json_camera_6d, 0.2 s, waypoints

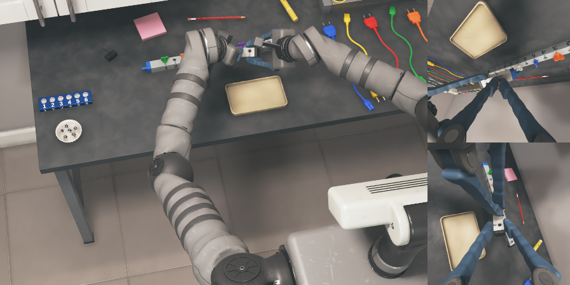R 105 -244 1923, -52 -6 85, -2 -100 -8, 24. L 58 -245 1914, 35 -8 93, -84 -47 27, 1. Camera 1720, 2 -46 -89
{"right": {"position": [0.105, -0.244, 1.923], "rotation": [-0.852, 0.058, -0.520, -0.019, -0.997, -0.079], "gripper": 0.024}, "left": {"position": [0.058, -0.245, 1.914], "rotation": [-0.415, 0.880, 0.233, -0.840, -0.469, 0.274], "gripper": 0.001}}

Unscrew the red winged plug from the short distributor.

{"right": {"position": [0.105, -0.244, 1.924], "rotation": [-0.853, 0.055, -0.519, -0.018, -0.997, -0.077], "gripper": 0.000}, "left": {"position": [0.058, -0.246, 1.913], "rotation": [-0.383, 0.895, 0.229, -0.854, -0.437, 0.282], "gripper": 0.000}}
